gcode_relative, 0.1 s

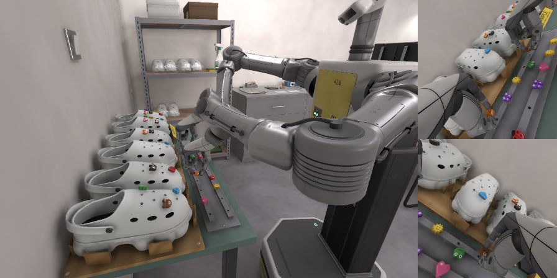R 663 -115 42, 2 0 -100, 98 20 2, 7, tips 16 33 134, 17 65 135, 7 47 77, -11 43 68. L 613 106 45, 3 -1 -100, -96 29 -3, 8, tips 16 -33 134, 17 -67 135, 7 -47 77, -11 -43 67. Camera 586 732 430, -3 -92 -39, -100 3 -1

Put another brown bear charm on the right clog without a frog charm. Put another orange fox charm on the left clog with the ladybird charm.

T1 G91 G1 X2.9 Y8.3 Z16.2 A-1.4 B-1.7 C-0.2 S0.0
T1 M100 (middle) 0.1 0.1 -1.6
T2 G91 G1 X5.3 Y4.9 Z18.3 A-1.4 B-1.4 C-0.2 S0.0
